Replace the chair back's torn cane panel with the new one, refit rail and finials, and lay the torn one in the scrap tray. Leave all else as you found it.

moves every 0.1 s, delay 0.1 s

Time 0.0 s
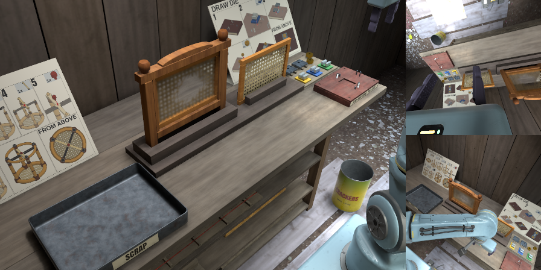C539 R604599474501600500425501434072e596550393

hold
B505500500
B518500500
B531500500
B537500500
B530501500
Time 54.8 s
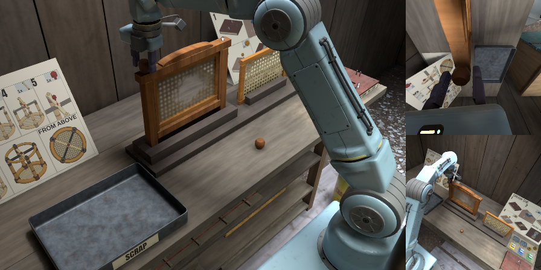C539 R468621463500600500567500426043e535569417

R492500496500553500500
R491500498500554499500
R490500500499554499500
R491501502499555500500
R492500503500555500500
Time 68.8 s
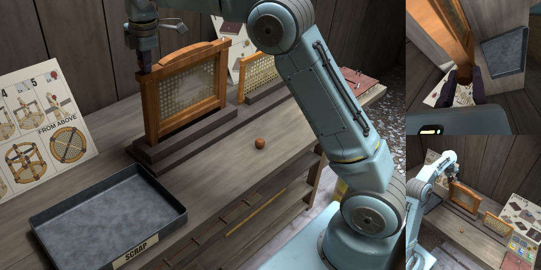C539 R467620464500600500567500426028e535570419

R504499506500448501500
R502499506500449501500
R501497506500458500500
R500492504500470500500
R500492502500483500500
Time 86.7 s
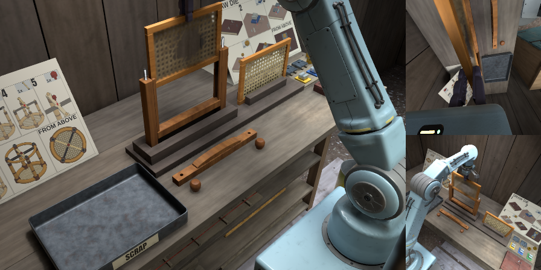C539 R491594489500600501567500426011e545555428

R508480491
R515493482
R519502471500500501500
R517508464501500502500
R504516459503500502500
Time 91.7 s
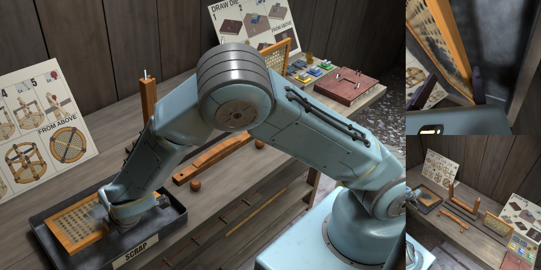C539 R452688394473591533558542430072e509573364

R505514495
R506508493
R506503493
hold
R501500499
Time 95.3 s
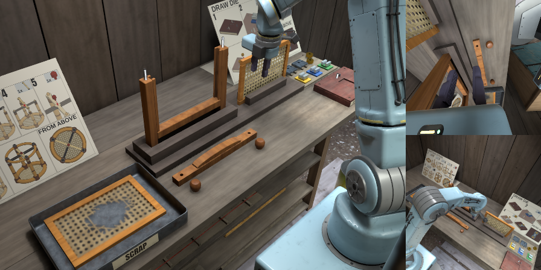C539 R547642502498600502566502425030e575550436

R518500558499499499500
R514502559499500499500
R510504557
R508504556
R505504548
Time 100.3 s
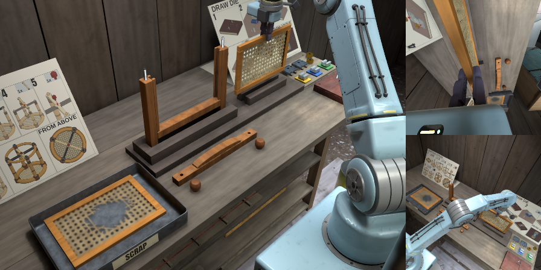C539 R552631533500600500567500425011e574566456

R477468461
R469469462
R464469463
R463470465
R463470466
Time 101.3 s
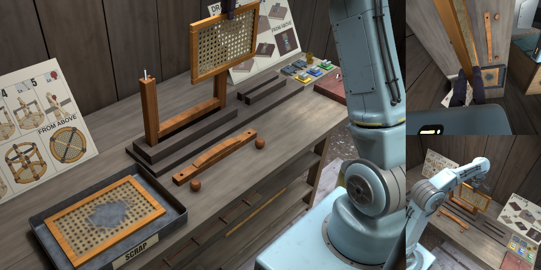C539 R514598494500600501567501425011e562548428

R464472467499500500500
R466476475
R468481485
R473490500
R477496511
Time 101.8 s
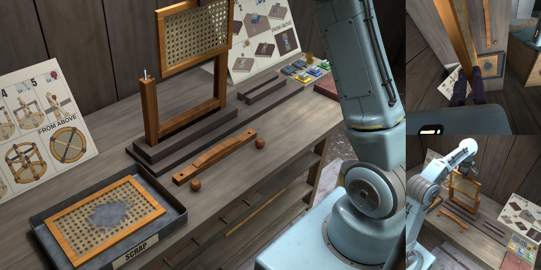C539 R496586484500600500567500425011e552551428

R485500513
R491501509
R496500504
hold
R500500501
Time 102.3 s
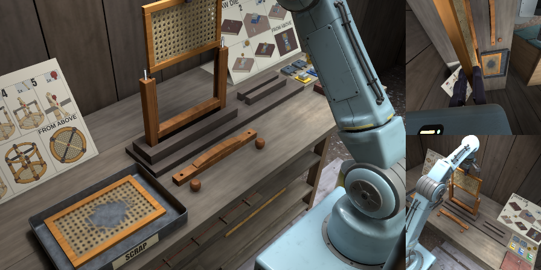C539 R491586488500600500567500425011e547557433

hold
hold
R501503501501500500500
R502506501
R501507501
R500508500500500501500
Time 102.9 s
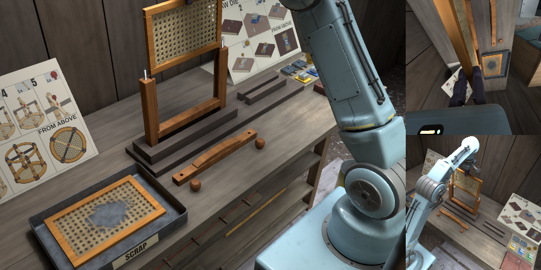C539 R492588489500600501567501425011e548556432

R500509500
R501507500
R500504500
hold
R500500500
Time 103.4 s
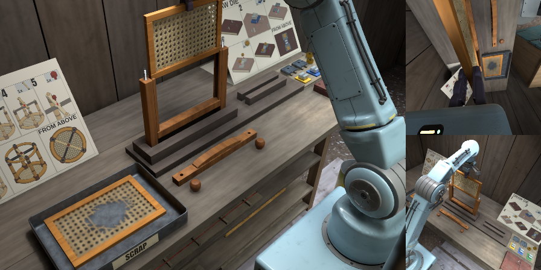C539 R492592489499600501567501425011e549555432

hold
R500501500
R500508500
R500517500
R500527500
R500532500
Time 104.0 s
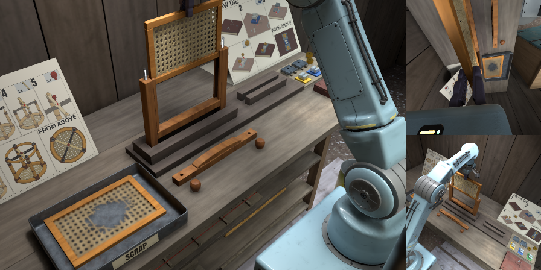C539 R492599489499600501567501426011e550555432

R500535500
R500535500
R500535500
R500535500
R500535500
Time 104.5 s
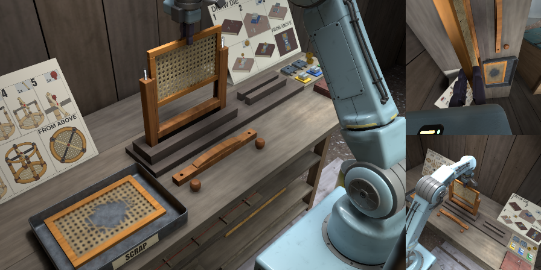C539 R491618489499600501567501426011e551555433

R500532500
R500525500
R500518500
R500513500
R500510500
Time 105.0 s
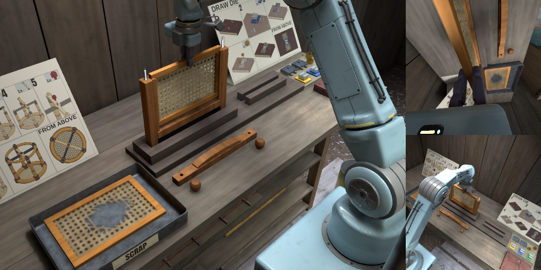C539 R491631489499600501567501426011e550557436

hold
hold
R500501500500500499519
hold
hold
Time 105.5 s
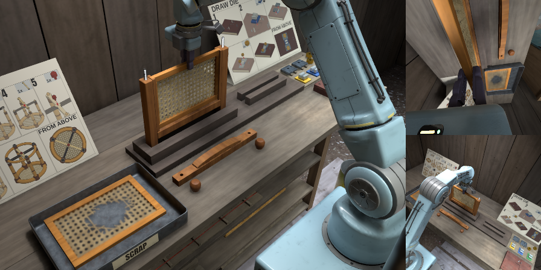C539 R491633489500600501567501426021e549558436

hold
R501498500
R501490499
R504481497500500500514
R510479489
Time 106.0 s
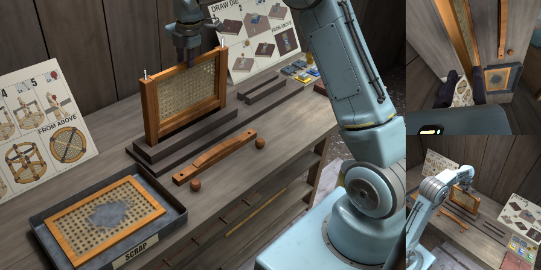C539 R492629488500600501567501426033e550556434

R518482480
R528489469
R536498460
R538515460
R534531464
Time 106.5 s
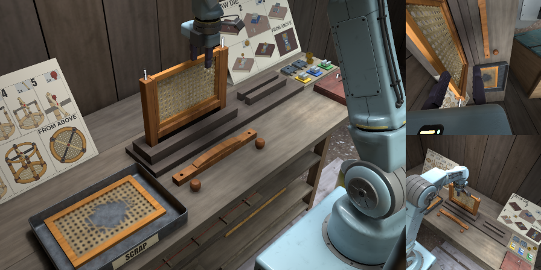C539 R507626471499600501567501426044e563544419

R523546475
R513555485
R506562493
R503562497
R502562498
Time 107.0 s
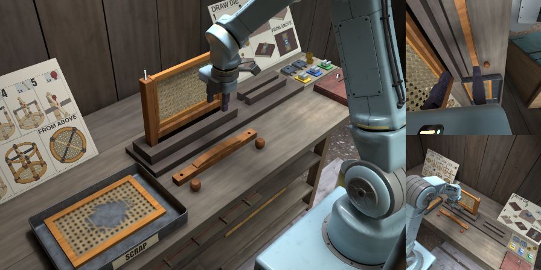C539 R515656463500600500567500426044e559548425

R501559498
R501550499
R501540499500501500500
R501527499
R500516499
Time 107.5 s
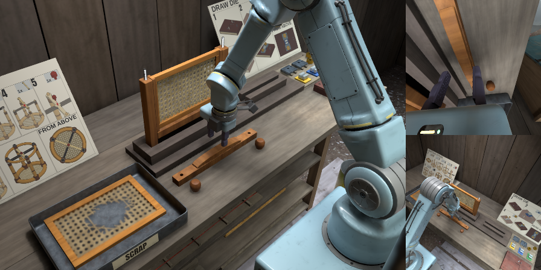C539 R515681462500600500566500425044e548559437

R500507500
hold
hold
R500499500
hold
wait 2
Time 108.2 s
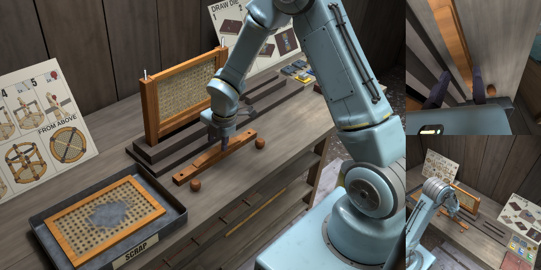C539 R515683462499600500566500425044e547560438

R500507501
R499515502
R498521503
R498522503
R499517502
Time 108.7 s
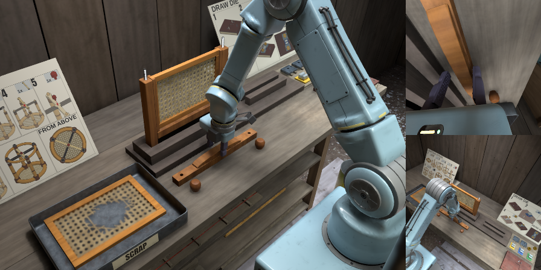C539 R514691463500600500566500425044e543566442

R499511501500500500460
R500505500500500500460
R500502500500500500460
R500500500500500500467
hold
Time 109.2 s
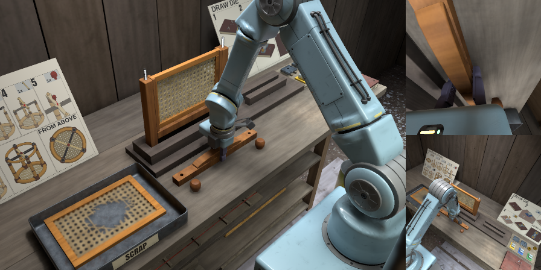C539 R514694463500600500566500425027e541568443

hold
R500498500
R500490500
R500480500
R500465500
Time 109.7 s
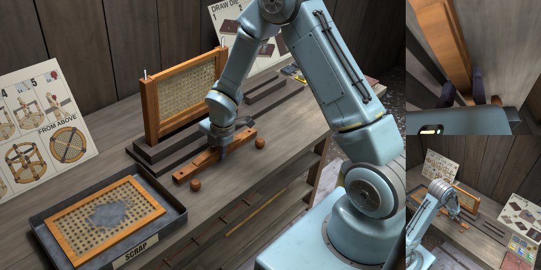C539 R514690463500600500566500425027e543565442

R500453500
R500445500500499500500e524469473
R499440501e525470470
R499439500
R500439500
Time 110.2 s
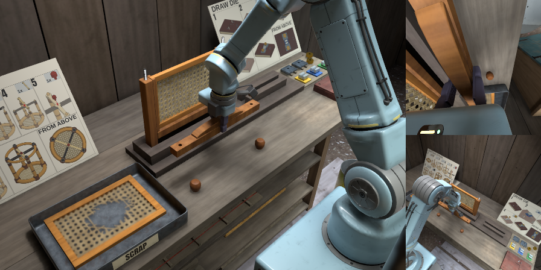C539 R514660463500600500567500426027e557549427

R499439501
R498440501
R498440502
R496442504
R487447513500499500500
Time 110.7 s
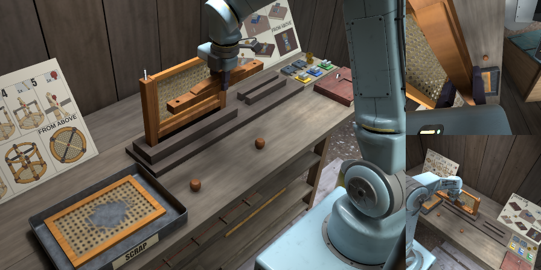C539 R513627465500600500567500426027e567541414

R478455523
R469470533
R465486538
R466498536
R473504528
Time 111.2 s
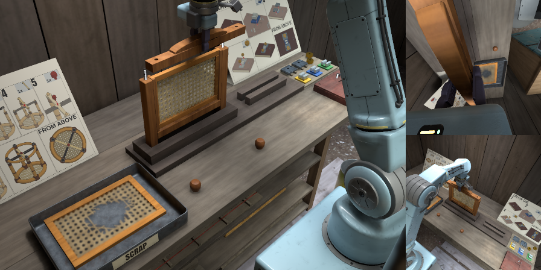C539 R498613481500600500567500426027e557549426

R483503519
R490502511
R495501505
hold
hold
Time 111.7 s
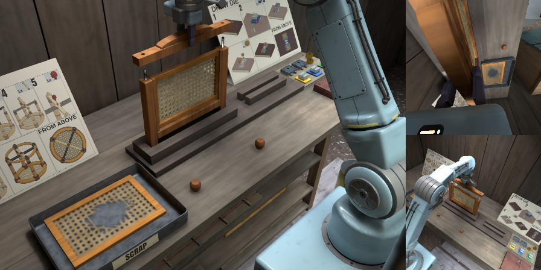C539 R493615487500600500567500426027e552554432

hold
hold
R501505500
R501511500499501499500
R501512500
R500510500
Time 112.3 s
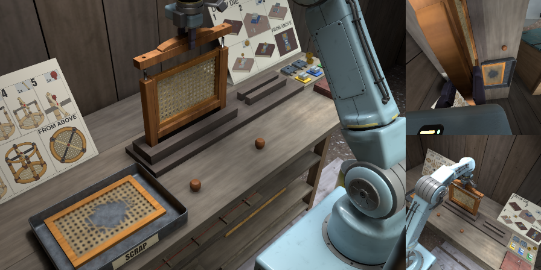C539 R493618487501600499567499425027e551555433

R500508500
R500507500
R500504500
hold
R500500500
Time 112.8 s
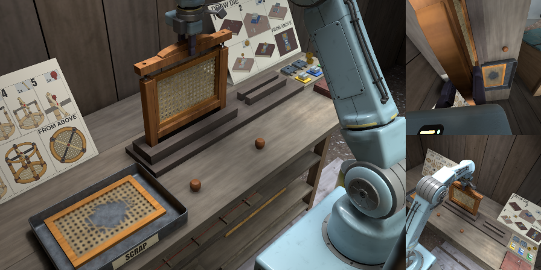C539 R493622487501600499567499425027e551555433

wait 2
R500504500
R500509500
R500510500
R500509500
R500508500
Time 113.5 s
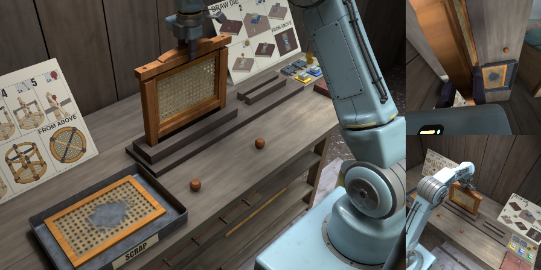C539 R493626487501600499567499425027e551556434

R500507500
hold
R500501499
hold
hold
R500501500500501500517
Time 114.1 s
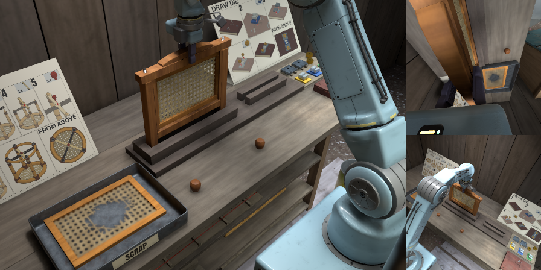C539 R493627487501600500567499426027e551556434

hold
hold
hold
R500495499
R501485498
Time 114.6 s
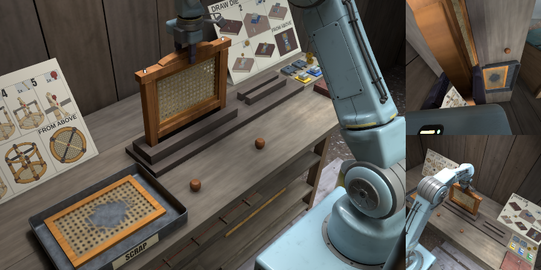C539 R493627487501600500566499425044e551556434

R505475492500499500500
R510470483500498500500
R516476469500497500500
R521489455500495500500
R522505447500494500500
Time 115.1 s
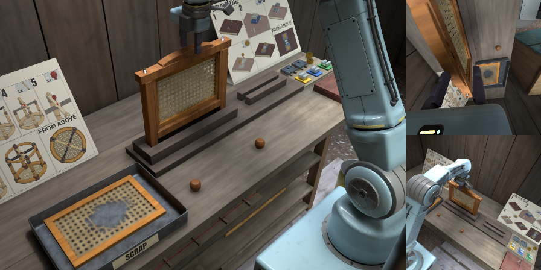C539 R499615474500600500570500428044e559546422

R520520446500493500500
R513535453500493500500
R506547461500493500500
R501554469500493500500
R497558476500494500500
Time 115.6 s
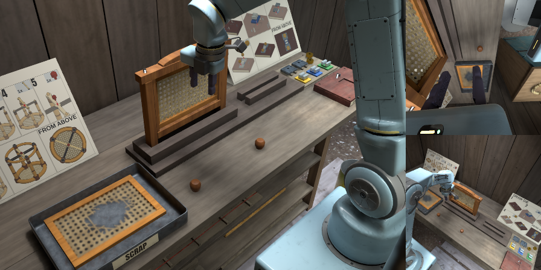C539 R505636450500600500579500438044e563541412

R495559478500494500500
R495559479500494500500
R496560479500494500500
R495559479500494500500
R496554481500495500500
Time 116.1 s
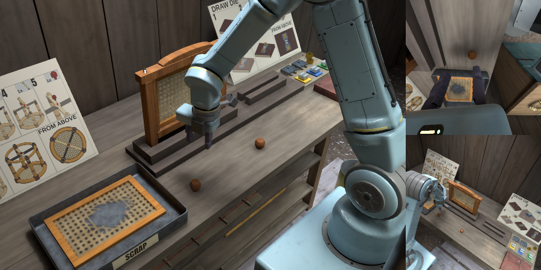C539 R502669438501600500585499448044e546551422

R497546483500496501500
R497533488500497501500
R498521492501498500500
R499510497501499500500
R500503499
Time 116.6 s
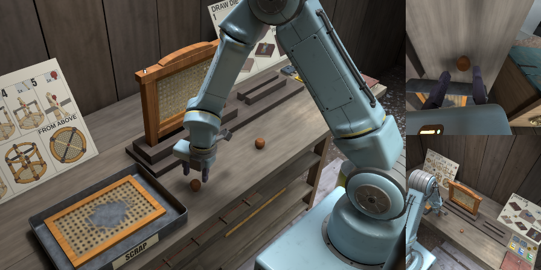C539 R501685432500600500588500452044e533559424

hold
R500500500
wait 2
R499506500
R497512501
R496516501
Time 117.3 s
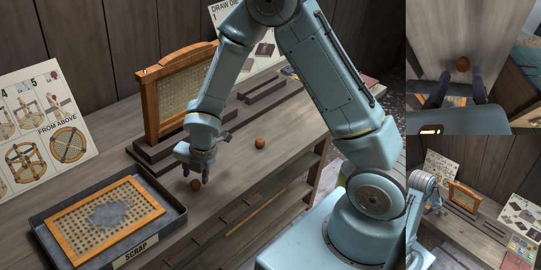C539 R500687432500600500588500452044e531561424

R496517501
R497514501
R498509501500499500460
R500504500500500500460
R500501500500500500460
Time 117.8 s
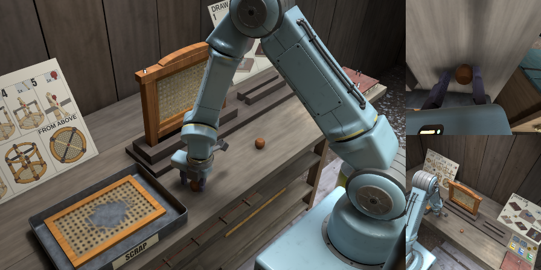C539 R499694433500600500588500453040e526566426

R500500500500500500465
hold
hold
R500498500
R500490500
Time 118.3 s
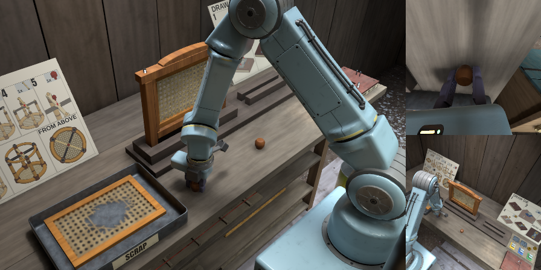C539 R499694433500600500588500453029e527566426

R499479501500499500500
R498465503500496500500
R495452505500494500500
R494444506500492500500
R493440507499490500500e537474489
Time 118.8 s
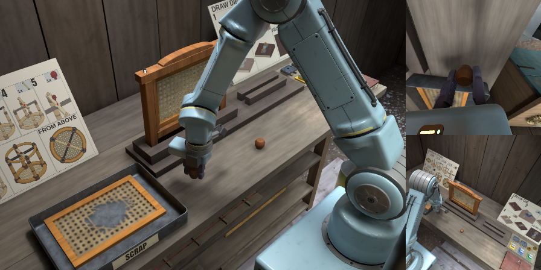C539 R497676434500600501591500459029e542554423

R493441508499490500500
R493440508499490500500
R493440508500489500500
R492440508500489500500
R491440510500489500500
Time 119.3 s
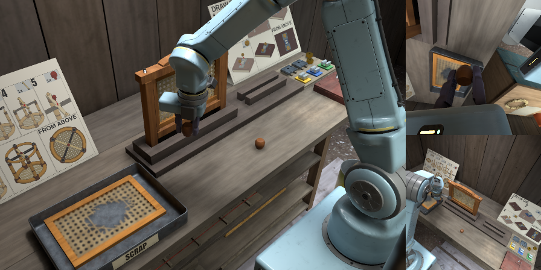C539 R494643439500600500597500477029e557544415

R488443514500489500500
R480449521499488500500
R472460530499487499500
R465475539500487499500
R461490542500488500500
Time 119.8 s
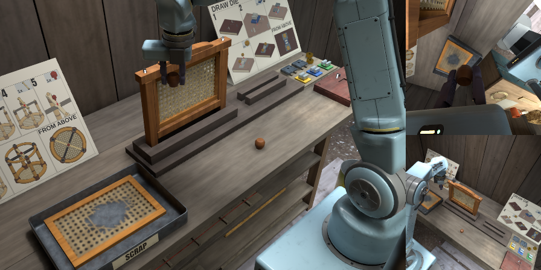C539 R483615450500600500600500500029e554547420

R465501539500491500500
R472505532500493500500
R481505521501495500500
R488504512
R494502505
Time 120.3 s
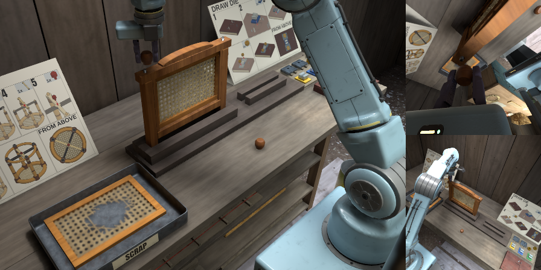C539 R469615467500600500599500514029e541559431

hold
hold
hold
hold
R500504500
R500508499
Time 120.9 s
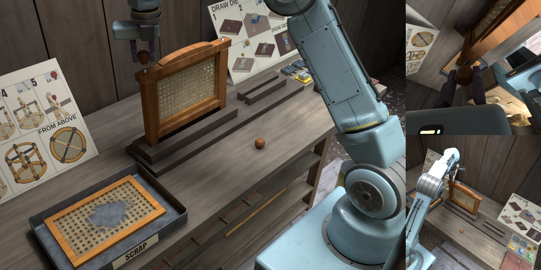C539 R468615467500600500599500514029e541559431

R500510499
R500509500
R500508500
R500507500
R500504500
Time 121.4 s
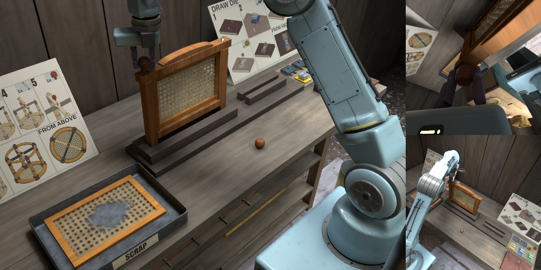C539 R468620467500600500599500514029e541560432

hold
hold
R500502499500513500500
R500501497500527500500
R500501495500539500500
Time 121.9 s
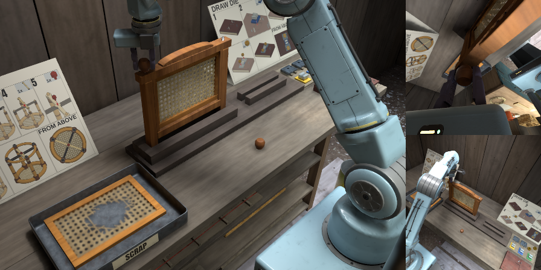C539 R468620467500600500600500495029e541559431

R499501495500547500500
R497501495500551500500
R496501495500552500500
R496501496500552499500
R495501497500552499500
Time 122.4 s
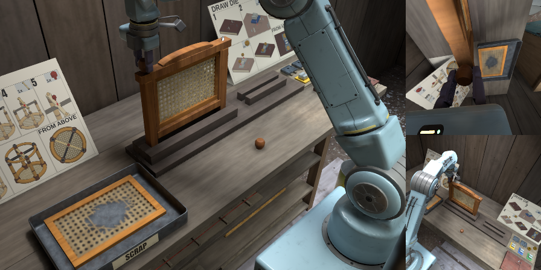C539 R466620464500600500554500416029e538558425

R494502498500552499500
R494502499499552500500
R494502501499553500500
R494502502499553499500
R494502503499555499500
